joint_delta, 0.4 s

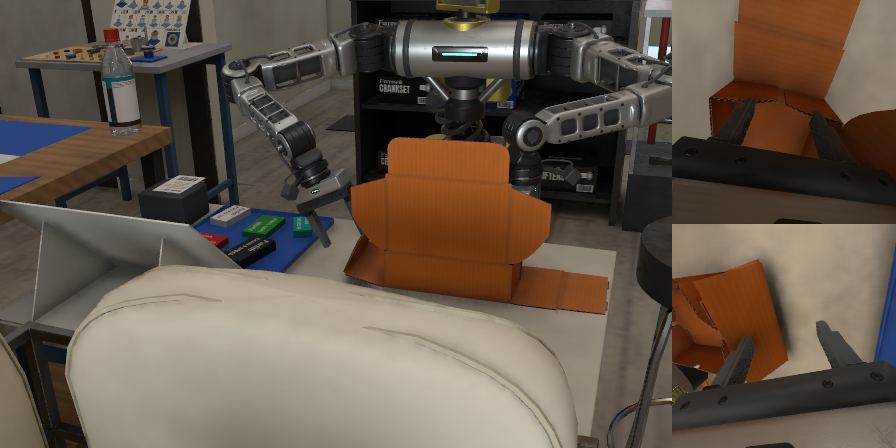R joints 75 56 -93 105 96 -58 45, 421 -168 60, 1 43 -90, -2 -90 -43, 76. L joints 82 43 -93 102 -98 82 -32, 441 172 85, 1 0 -100, 100 -3 1, 67. Torso joints 330. Base. Camera 1684 282 640, -87 -32 -38, -33 94 -4

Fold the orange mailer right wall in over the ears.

R530420507512474482608496 L490498494492498493495501
